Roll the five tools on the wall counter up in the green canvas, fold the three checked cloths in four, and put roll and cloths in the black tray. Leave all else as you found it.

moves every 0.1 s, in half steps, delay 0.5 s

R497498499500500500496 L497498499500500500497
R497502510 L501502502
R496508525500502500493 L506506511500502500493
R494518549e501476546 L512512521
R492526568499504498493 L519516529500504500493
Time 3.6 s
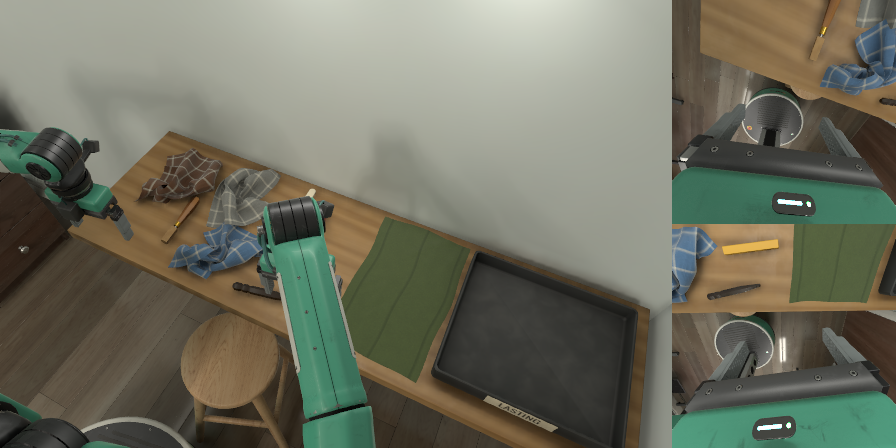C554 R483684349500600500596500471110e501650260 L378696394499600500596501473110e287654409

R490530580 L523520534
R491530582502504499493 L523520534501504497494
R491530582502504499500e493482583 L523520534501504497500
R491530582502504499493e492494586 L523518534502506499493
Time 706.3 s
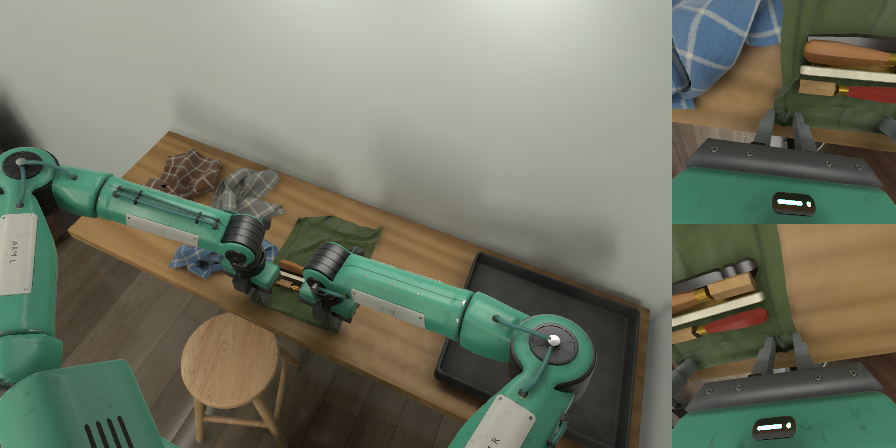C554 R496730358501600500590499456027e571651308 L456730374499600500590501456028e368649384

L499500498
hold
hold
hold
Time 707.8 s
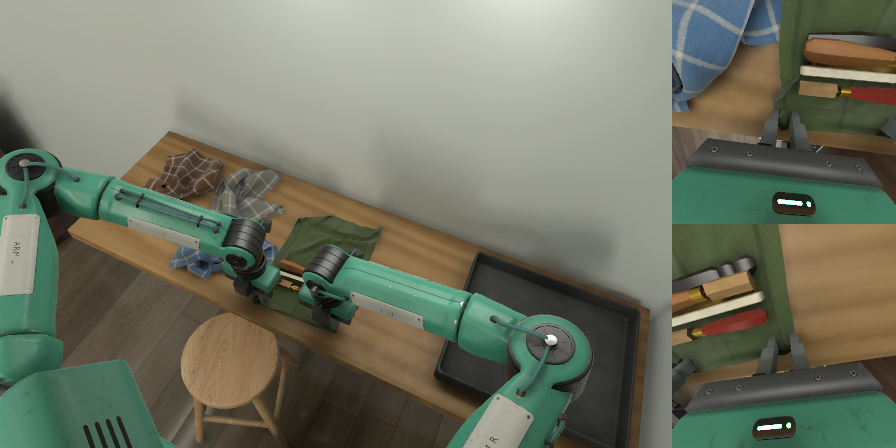C554 R495731358501600500590499456019e570653308 L457732374500600501590500456017e368650384

R499500498500500500497
R499500498
R499500498500500500505
hold
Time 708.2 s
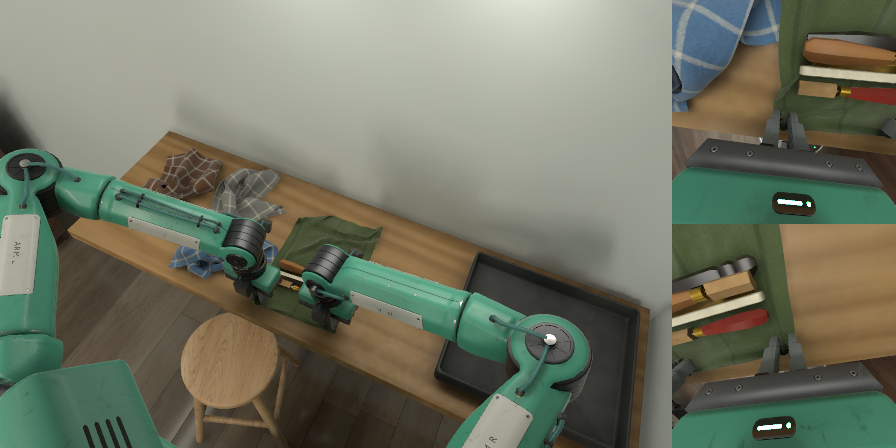C554 R495731358501600500590499456014e570653308 L457732374500600500590500456013e368650384

hold
hold
hold
hold
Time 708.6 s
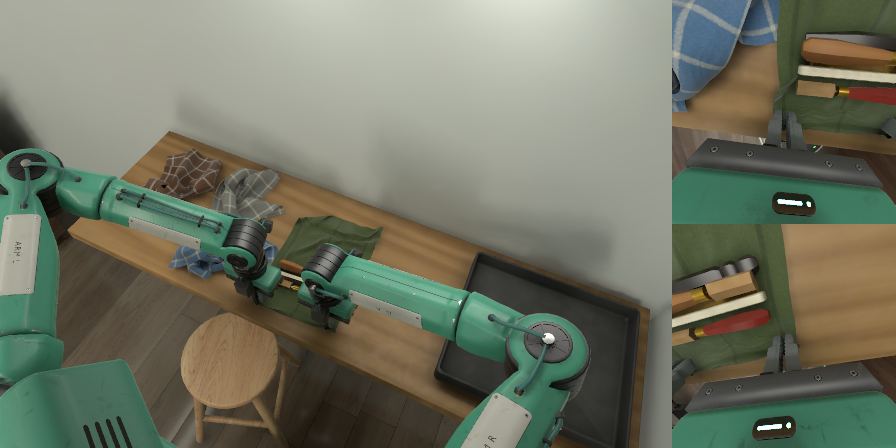C554 R495731358501600499590499456005e570653309 L457732374500600500590500456008e369650385

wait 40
R501500497502500499497 L501500497500500500497
R499500498
L501498497
L499498498501500502504
R501500497500500500497 L501498497501500502497
R499500498 L501500497500500500497
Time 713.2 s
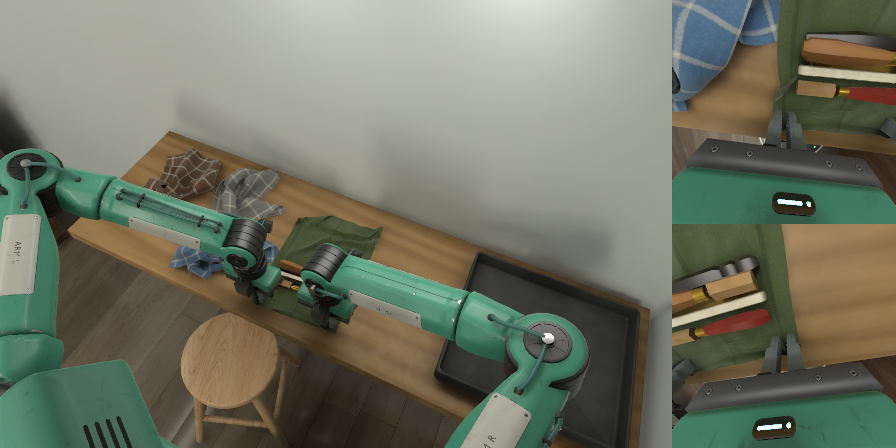C554 R495731358501600500590499456010e570653309 L457732374500600500590500456003e369650385

L501500497
hold
hold
R499500498500500500504 L499498498500500500504
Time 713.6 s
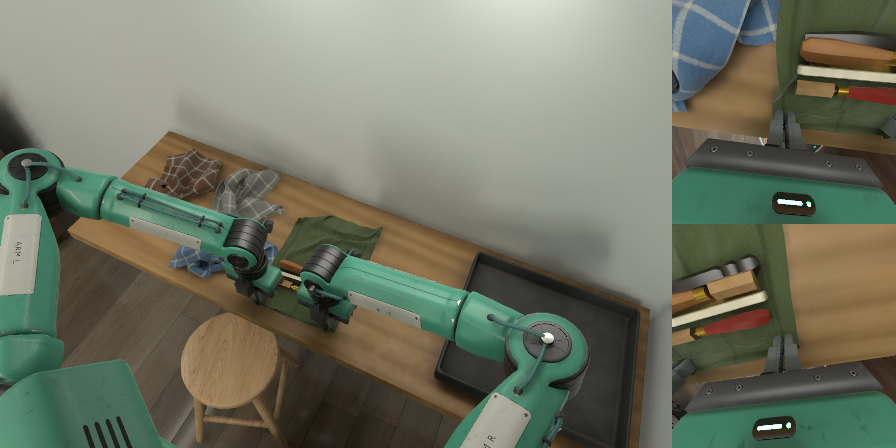C554 R494731358501600500590499456002e570652309 L457732373500600500590500456004e369650385

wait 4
R499490498 L499488498
R500480500 L500476500e506486498
R501466504 L501462504e499476496
R504458505 L504454505
R505454507498500501500 L505452509499500503500
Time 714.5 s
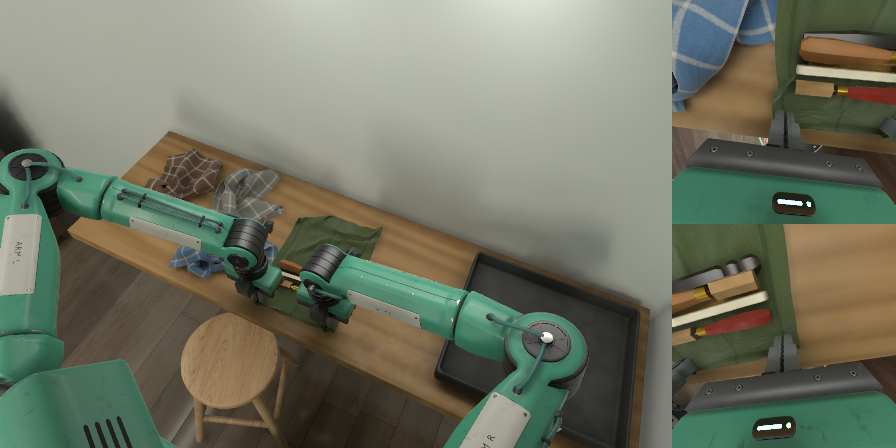C554 R494731358501600500590499456002e569653309 L458732373500600500590500456003e369650385

R507456513495500504500 L507454513497500503500
R511460519493500505500 L511456519493500505500
R516462526491500503500 L516458526491500505500
R517470530491500503500 L517466530491500505500
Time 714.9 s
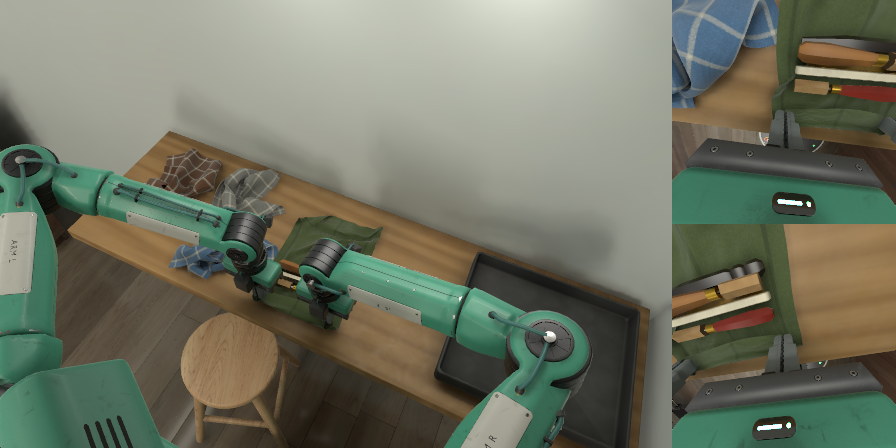C554 R494725359501600500590499456002e570650308 L458725374500600500590500456003e368646384

R518480532491500505500 L516478533491500505500
R518490532489500506500 L518488534489500506500
R518496532486500507500 L518494534486500507500
R517500530486500507500 L518498532486500507500e537506508
